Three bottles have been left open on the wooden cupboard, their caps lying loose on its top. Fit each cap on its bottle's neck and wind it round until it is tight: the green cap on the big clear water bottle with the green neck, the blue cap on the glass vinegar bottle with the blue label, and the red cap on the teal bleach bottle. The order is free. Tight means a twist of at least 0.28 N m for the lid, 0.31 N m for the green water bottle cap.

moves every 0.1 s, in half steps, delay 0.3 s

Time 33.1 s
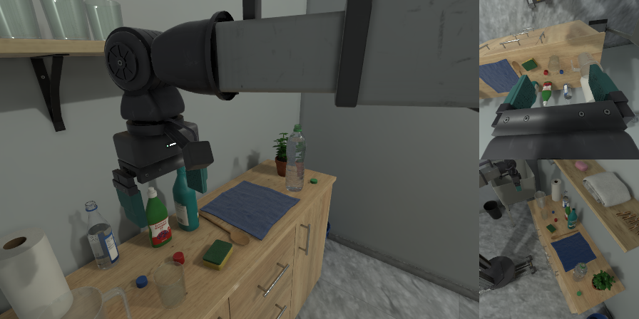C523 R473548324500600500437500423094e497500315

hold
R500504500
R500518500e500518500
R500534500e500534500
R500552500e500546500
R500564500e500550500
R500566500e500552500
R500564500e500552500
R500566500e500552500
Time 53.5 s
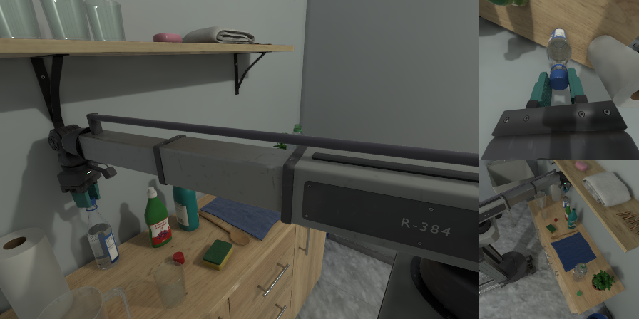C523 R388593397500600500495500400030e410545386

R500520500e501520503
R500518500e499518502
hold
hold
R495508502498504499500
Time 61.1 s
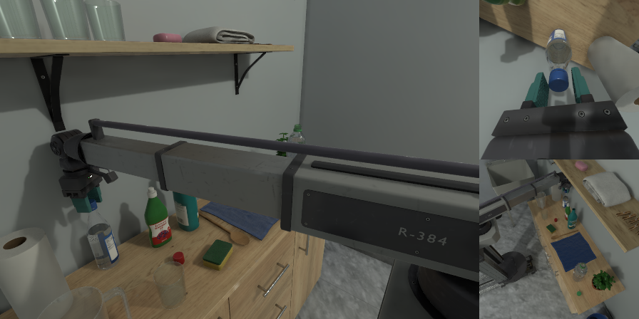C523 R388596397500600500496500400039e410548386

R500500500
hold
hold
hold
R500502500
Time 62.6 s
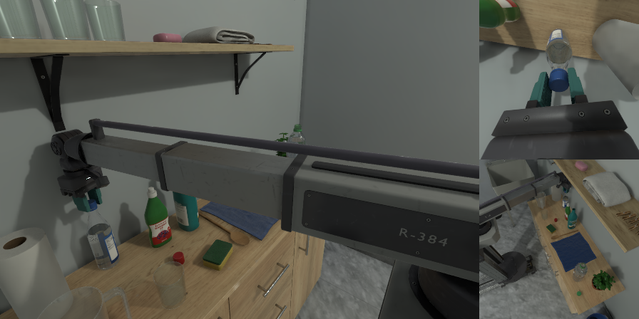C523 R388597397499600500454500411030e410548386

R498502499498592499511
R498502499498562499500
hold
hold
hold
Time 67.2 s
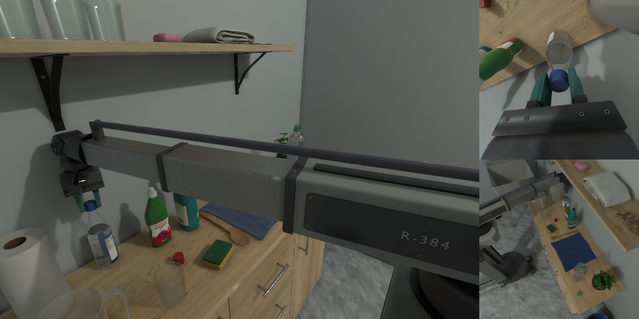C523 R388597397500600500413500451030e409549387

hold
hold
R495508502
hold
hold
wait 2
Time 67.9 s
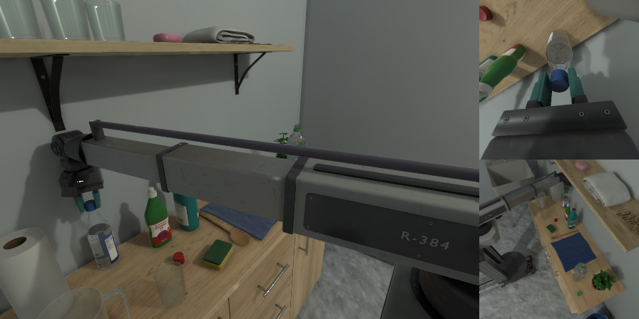C523 R388597397500600500412500453030e409549387

R494508504500504500500
R494508504500510500500
R494508504498516499500
hold
R492508503500508500500
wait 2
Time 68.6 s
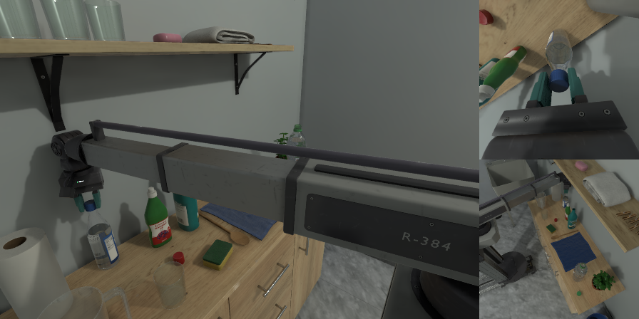C523 R388597397500600500409500458031e409549387

R494508504500500500500
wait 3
R494508504500500500524
hold
hold
R494508504498500499500
hold
hold
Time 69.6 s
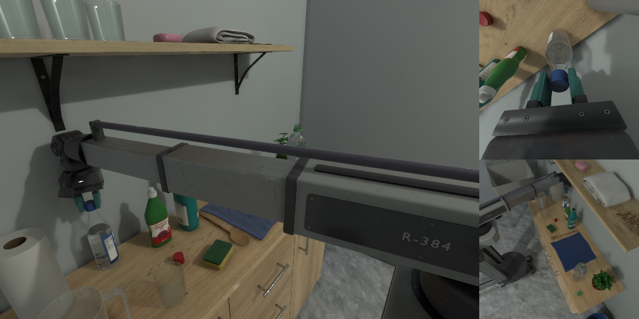C523 R388597397500600501409500459030e409549386

hold
R497500501
hold
hold
hold
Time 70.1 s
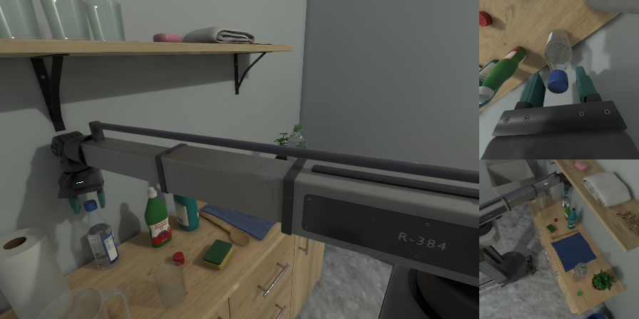C523 R387598398500600500409500459054e409549387

hold
R501498498505502512500
R501496498513504524500
R504492497520502537500
R503484499524500546500
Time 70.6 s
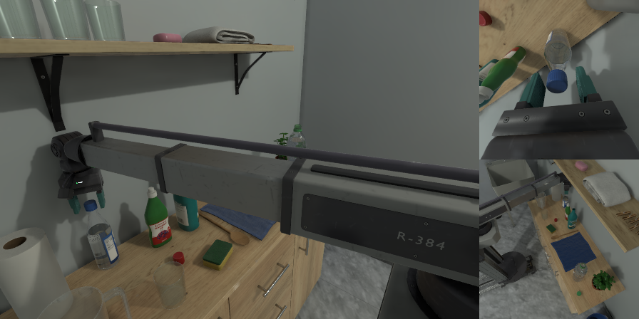C523 R387598398498600501409499459054e410549386

R505474498529496550500
R510464498531494551500
R518454495533486550500
R531448495539478546500
R554444491550466534500
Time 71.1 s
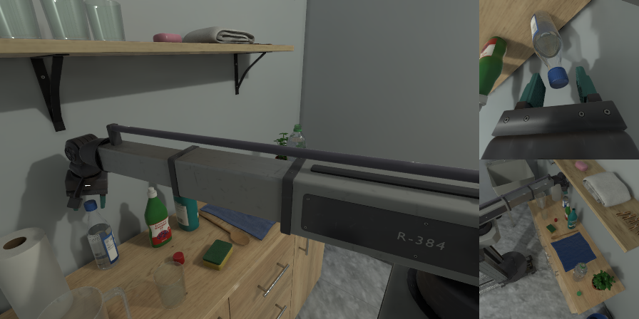C523 R388594397464591519414475456054e428549377

R578446487561454521500
R593458484567446504500
R601472485569444487500
R604484489568444476500
R602492493564446469500
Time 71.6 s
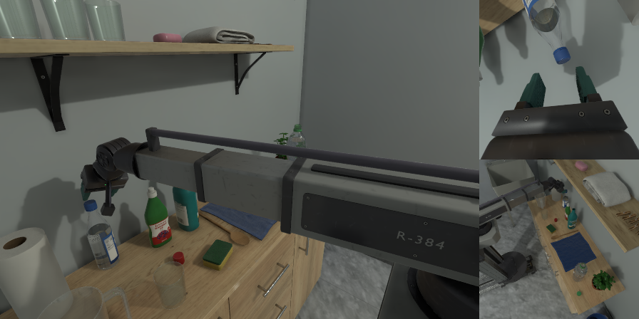C523 R401582395436568535439481423054e455549366

R601498494563446464500
R598502495563448460500
R595504498562448457500
R592506499559448458500
R586506502557446457500
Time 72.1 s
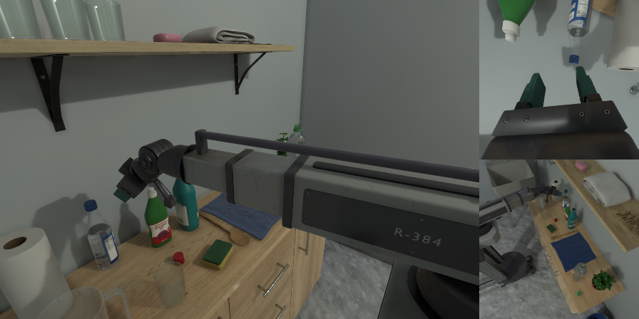C523 R425580393434564541481538410054e479549360

R579506503558446455500
R564504505558446455500
R554500504559446458500
R537498498557444461500
R522496495556444463500
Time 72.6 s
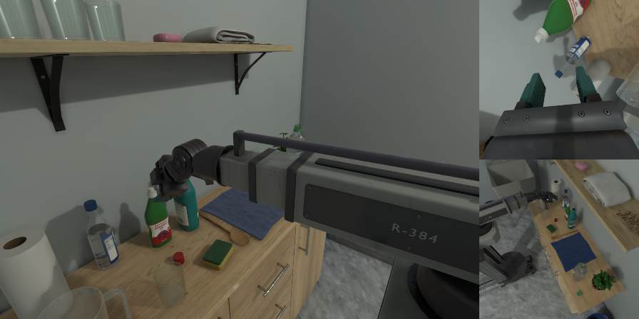C523 R445581393439566544536573442054e495549358

R510496494544456470500
R503498495529470481500
R502498496514486489500
R500500500506494496500
R500500500
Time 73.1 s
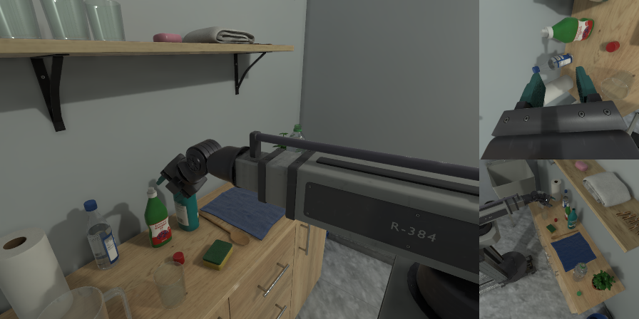C523 R450581392439564546569572492054e501549356

hold
hold
R500502500
R500510500e499508502
R500522500e499520502
R500534500e499534502
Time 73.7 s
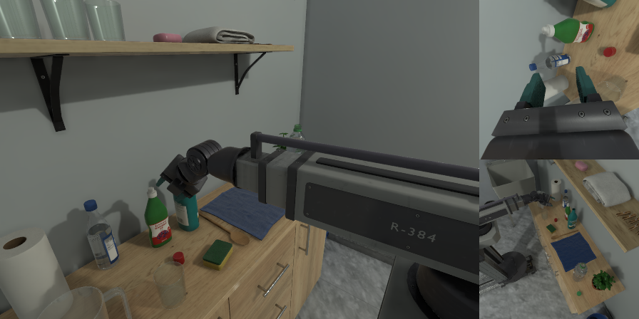C523 R450581392438564546571571496054e501550356

R500546500e497542501
R500556500e496550503
R500568500e494552504
R500562500e496552504
R500562500e496550503
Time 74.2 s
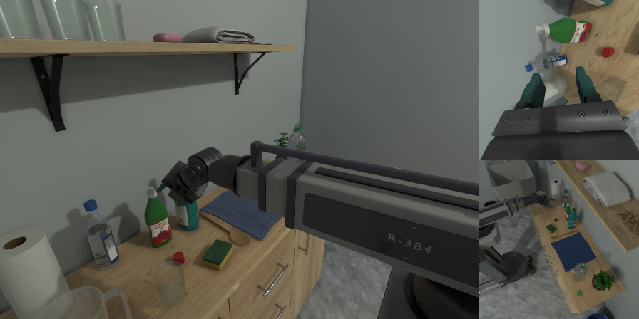C523 R450588392439564546571571496054e501558356

R500558500e499550502
R500560500e497550501
R500560500e499550502
R500558500e499550502
R500560500e499550502
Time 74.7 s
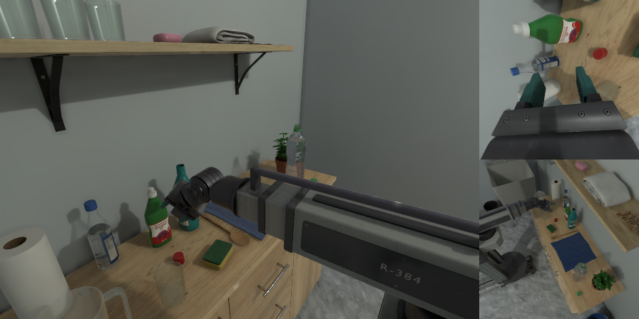C523 R450601392439566545572570495054e500570356

R500558500e499550502
R500558500e499552502
R500558500e500550500
R500558500e499552502
R500560500e499550502
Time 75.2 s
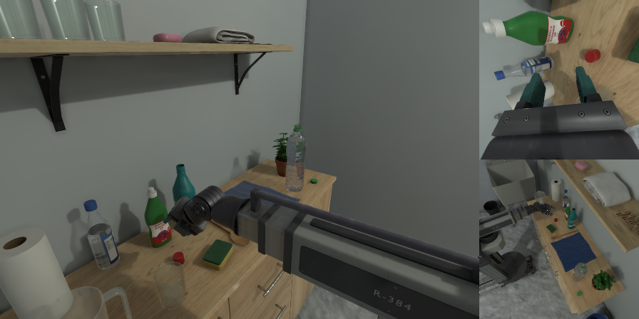C523 R450613392439566545572570495054e500583356

R500558500e499552502
R500552500e500550500
R500542500e504548497
R500530500e503532499
hold
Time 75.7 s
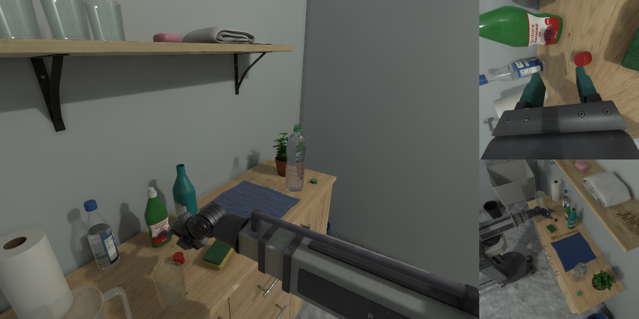C523 R450626392439565545571570495054e500595356

hold
hold
hold
hold
R497512501494500495500
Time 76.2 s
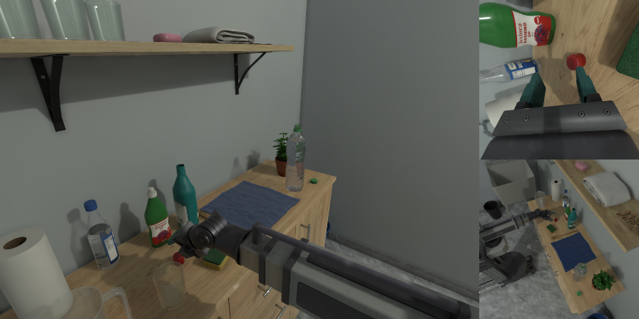C523 R450631392438564546571571496054e501599356

R496522504487498487500
R492536507482498478500
R491540509478498471500
R491542509478500469500
R491540509476500468500
R492536507478500469500
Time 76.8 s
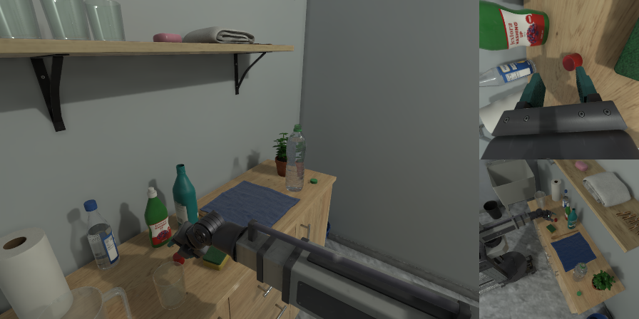C523 R449635393445573540577563491054e496599360

R492532507478500467500
R493528505478500467500
R493526505476500468500
R495520506476500468500
R495516506476498468500
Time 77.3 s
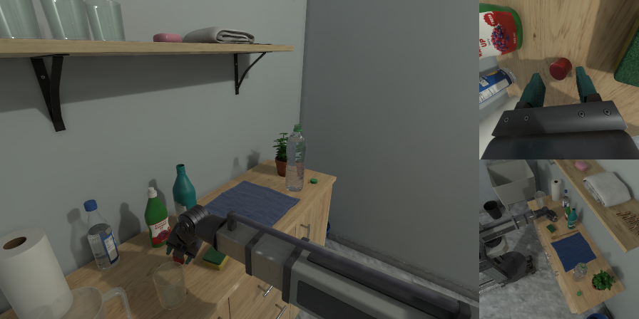C523 R447644395466591525590539481054e483599370

R496512504478498469500
R496508503479500470500
R496504503485500477500
R497502501489500486500
R500502500495500493500
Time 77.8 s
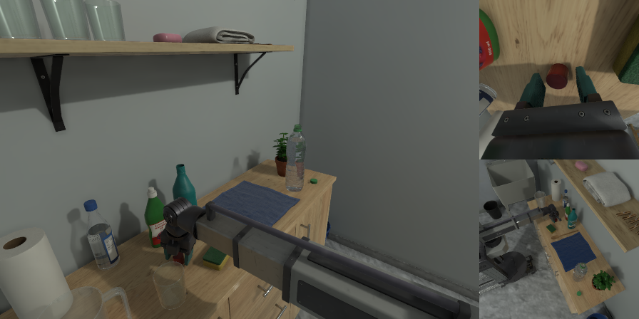C523 R446648396491599506597511477054e470599380

hold
hold
R500500500500500500460
R500498500500500500460
R500500500500500500460
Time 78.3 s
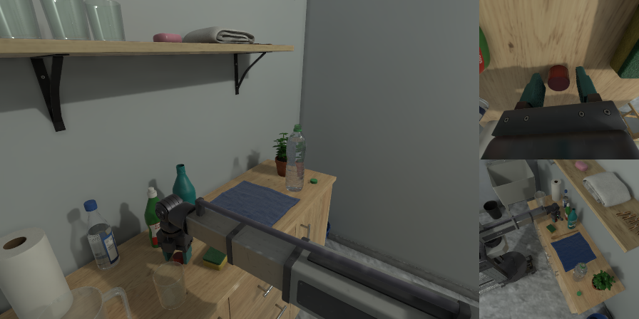C523 R446648397500600500597500477054e466599382

hold
R500500500500500500460
R500500500500500500461
hold
hold
hold
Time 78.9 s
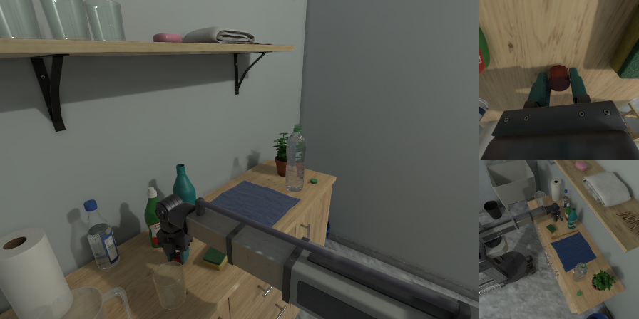C523 R446648397500600500597500477035e466599382

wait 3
R500498500
R500490500e500490500
R500480500e500480500
R500470500e500470500
R500460500e500462500
R500452500e500454500
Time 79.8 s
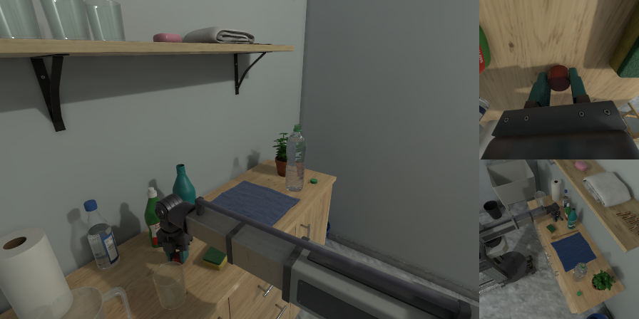C523 R446646397500600500597500477034e466598382

R500442500e500450500
R500434500e500448500
R500436500e500450500
R500436500e500450500
R500436500e500448500
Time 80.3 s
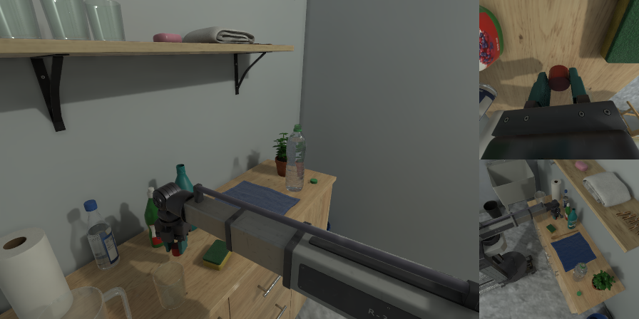C523 R446636397500600500597500477034e466587382

R500434500e500448500
R500436500e500450500
R500436500e500450500
R500436500e500448500
R500436500e500450500
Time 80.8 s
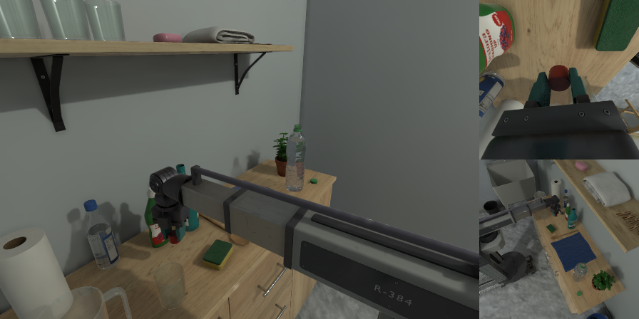C523 R446623397500600500597500477034e466574382

R500436500e500450500
R500436500e500448500
R500434500e500450500
R500436500e500450500
R500436500e500450500
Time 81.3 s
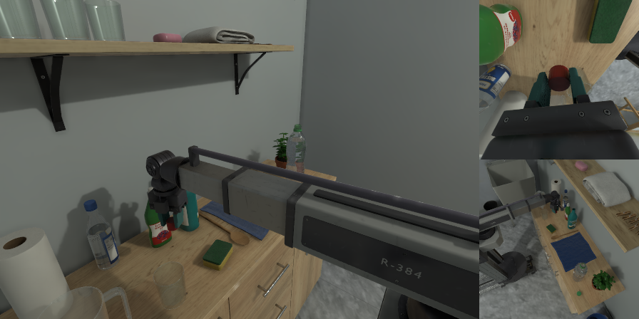C523 R446611397500600500597500477034e466562382

R500436500e500450500
R500436500e500450500
R500436500e500450500
R500434500e500448500
R500436500e500450500
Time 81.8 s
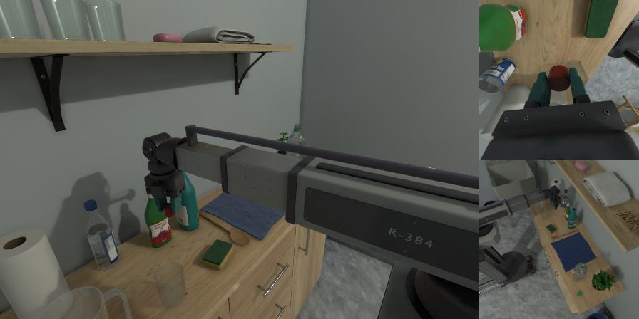C523 R446598397500600500597500477034e466549382

R500442500e500450500
R500452500e500452500
R500464500e500464500
R500480500e500480500
hold
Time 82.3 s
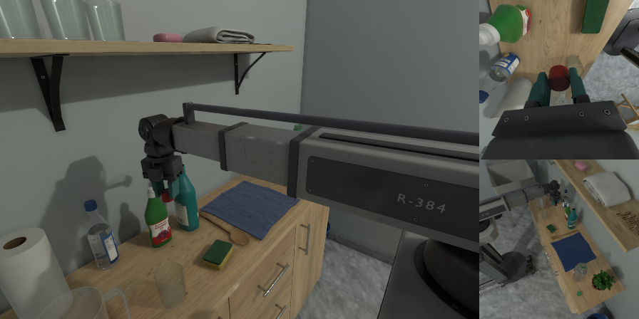C523 R446586397500600500597500477034e466537382

hold
hold
R502500523505498507500
R505500547513496515500
R511496577522488524500
R515492595529480528500
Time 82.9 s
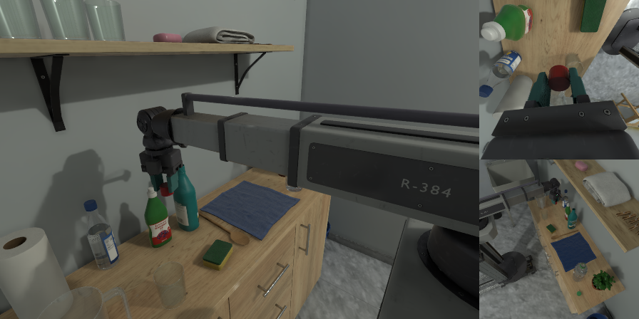C523 R446583397500600500597500477034e467535383

R515486604533478528500
R516482606532482525500
R515482606530488520500
R514482603527490513500
R509488580519492507500
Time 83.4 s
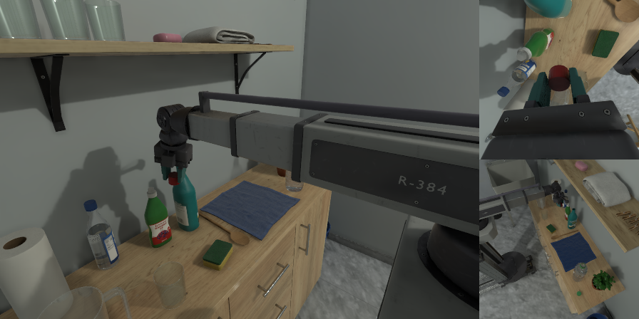C523 R449582416480596517597522491034e478535392

R507494553510494503500
R505496527504498500500
hold
hold
hold
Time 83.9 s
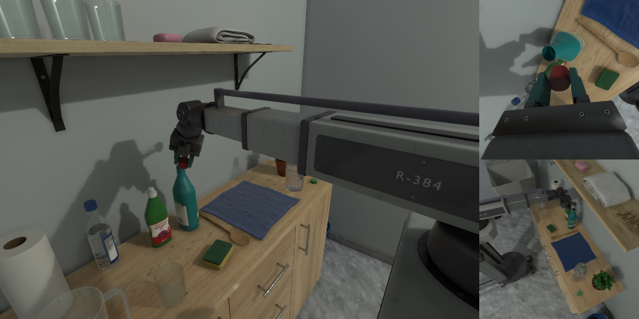C523 R451579435471591530595530502034e483535402

R492508507495500493500
R486514515487500487500
R479516523482500482500
R477514524481500484500
R480510522485500486500
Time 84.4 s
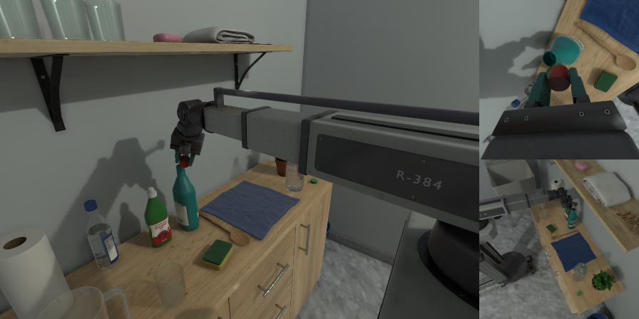C523 R450580437474593527596526501034e480535405

R482508518487500489500
R487504513493500492500
R490502511496500496500
R495502506497500496500
R496502504497500496500
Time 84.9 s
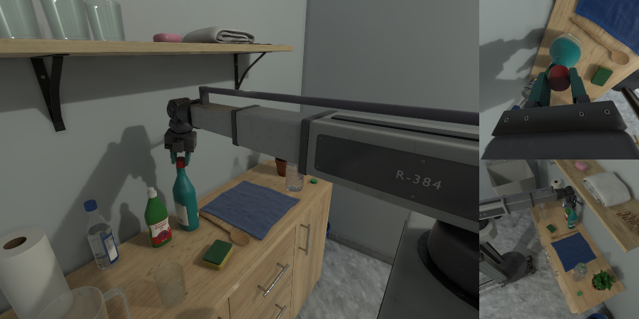C523 R446582442484597516599516498034e470535415

R496504503494500495500
R496504503490500493500
R499504502489500490500
R499504502489500490500
R500504500488500488500
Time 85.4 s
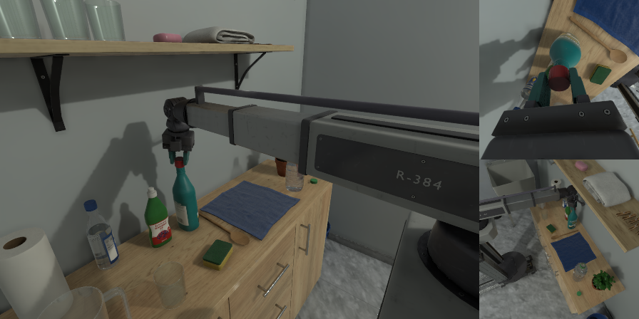C523 R445583443488599512599512498034e467535419

R500502500488500488500
R499500502487500489500
R499500502490500493500
R500500500494500495500
hold
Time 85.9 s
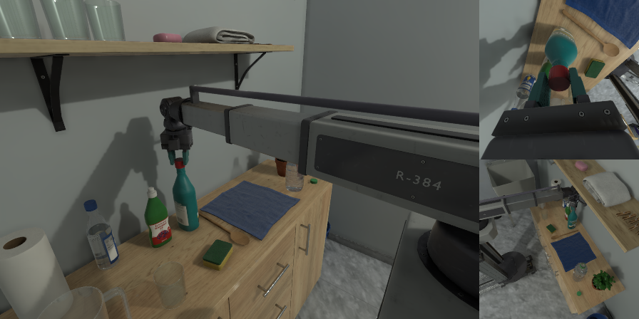C523 R445583443498600503600502497034e463535423

hold
hold
R500502500
R500510500e500510500
R500522500e500522500
R500530500e500530500
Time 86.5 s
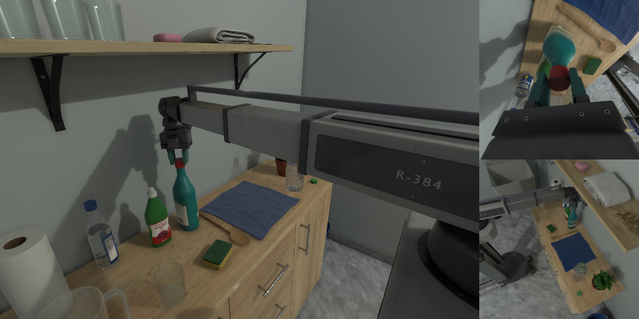C523 R445583443500600500600500497034e462535425

R500528500e500528500
hold
hold
R496506503
hold
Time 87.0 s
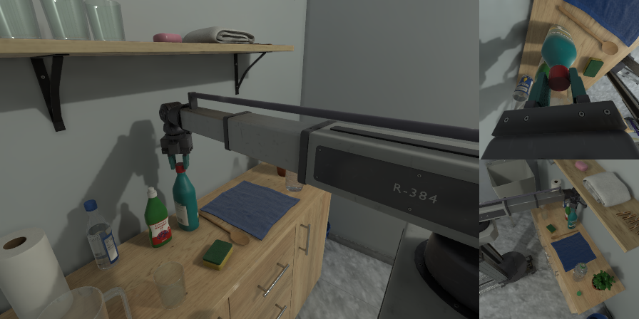C523 R445588442500600500600500497034e462540425

hold
R497506501500542500500
R497506501500584500500
R497506501500612500500
R499504502500616500500
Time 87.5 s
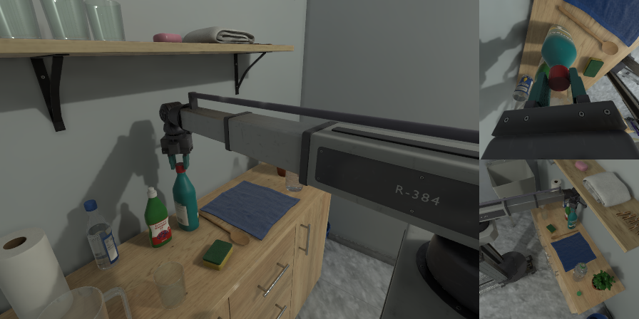C523 R445588443500600500600500490034e461540425

R499504502498618499500
R499504502498620499500
R497504501498618499500
R497504501500618500500
R499504502500618500500
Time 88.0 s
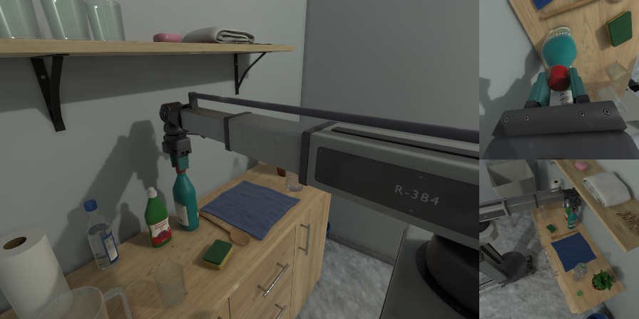C523 R445588443500600500552500414034e462540425

R500504500500618500500
R499504502498616499500
R497502501498618499500
R498502499498618499500
R500502500500618500500
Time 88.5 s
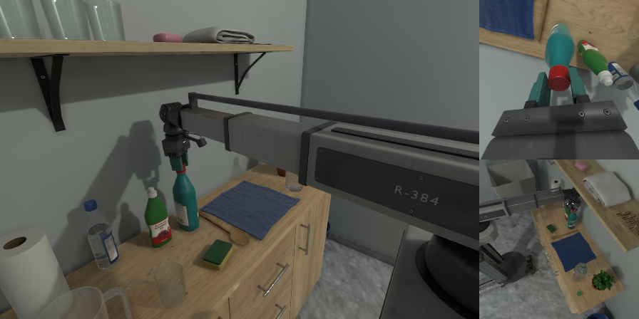C523 R445588443500600500461500408034e462540425

R500502500500618500500
R500502500500618500500
R500502500500616500500
R498502499499616502500
R498502499499618502500
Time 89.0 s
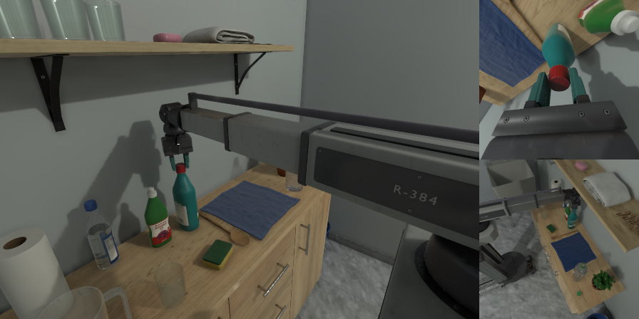C523 R445588443500600500402500479034e462540425

R498500499499620502500
R498500499500618500500
R500500500500610500500
R500500500499574502500
R500500500499534502500
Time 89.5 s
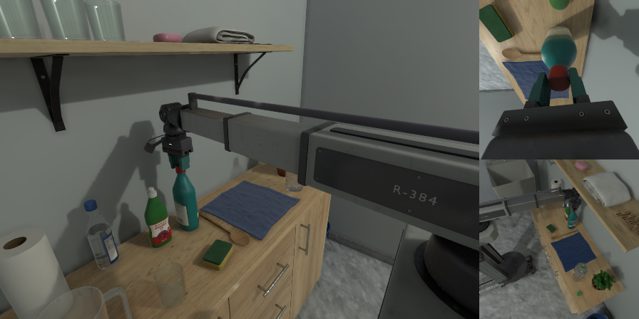C523 R445588443500600500426500568034e462540424

hold
hold
hold
R500502500
R500504500
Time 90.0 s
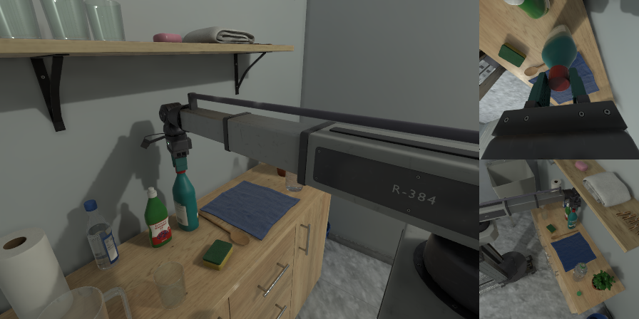C523 R444588443500600500453500588034e462540425

R500506500
hold
hold
hold
R498508504500534500500
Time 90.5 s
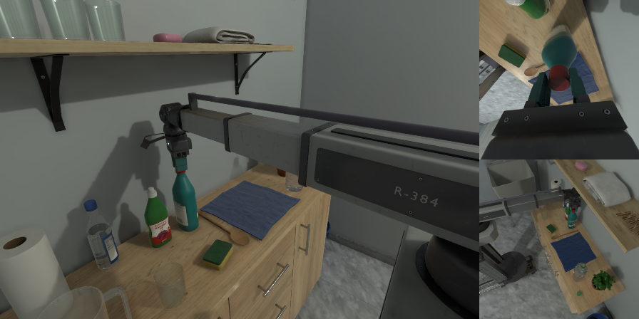C523 R445588442500600500452500588034e461540425

R498508504500570500500
R497508505498594499500
R497506505498590499500
R497506505500562500500
hold
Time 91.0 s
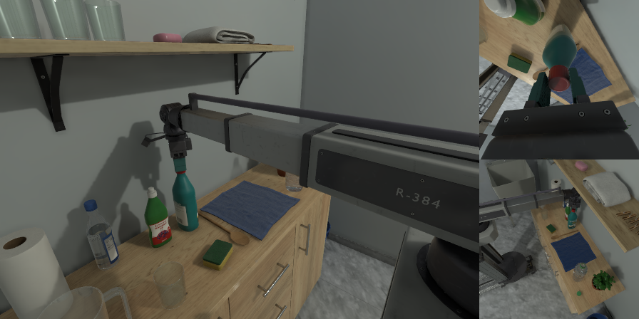C523 R445588442499600500486500599034e461541425

R498506504500508500500
hold
hold
R496506503500504500500
R496506504500506500500
R496506504500510500500
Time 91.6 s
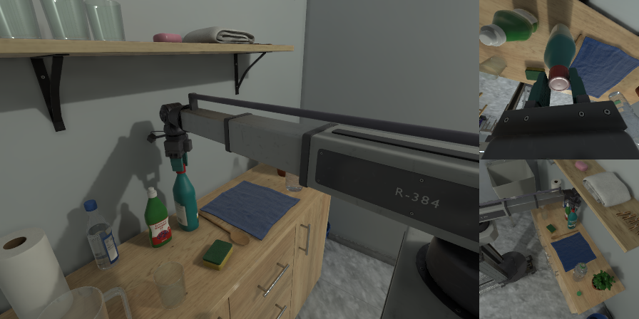C523 R445589443500600500512500599034e461540425

R496506504500514500500
R496506504500512500500
R496506504500508500500
hold
hold
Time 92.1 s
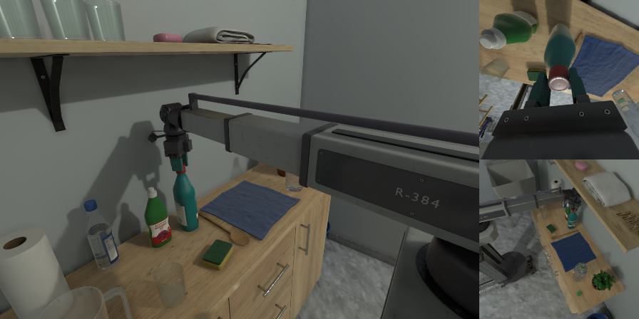C523 R445589443500600500518500598034e461540425

R496506504500510500500
R496506504500516500500
R496506504500514500500
R496506504500508500500
hold
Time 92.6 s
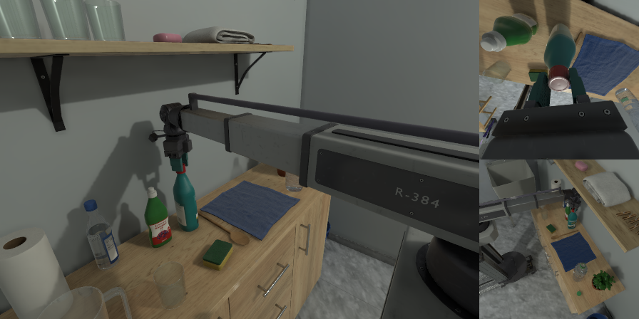C523 R445589443500600500523500597034e461540425

hold
R496504504500500500500
hold
hold
hold
R496504504500500500524
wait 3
R500500500
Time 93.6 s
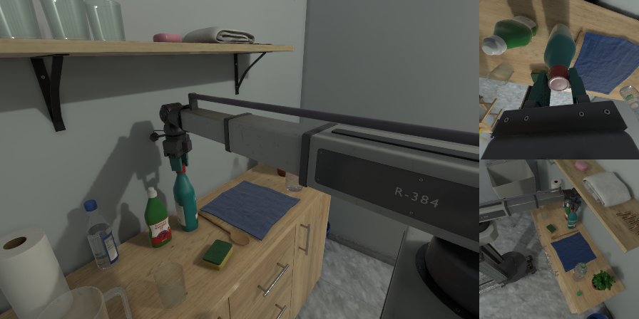C523 R445589443500600500526500597034e461540425

hold
hold
hold
hold
R501498498510502507500
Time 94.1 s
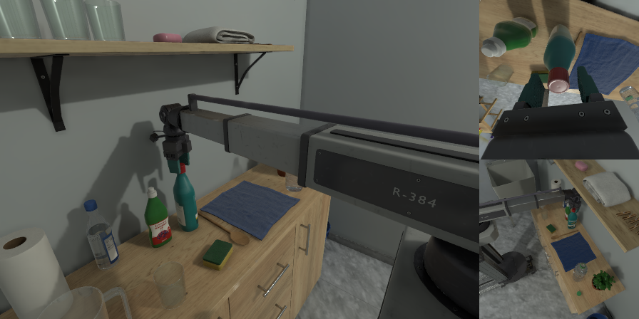C523 R444589443500600500526500597058e461541425

R503496499521502517500
R506492496531498527500
R514484494538492532500
R533478487543482530500
R558472482546470525500
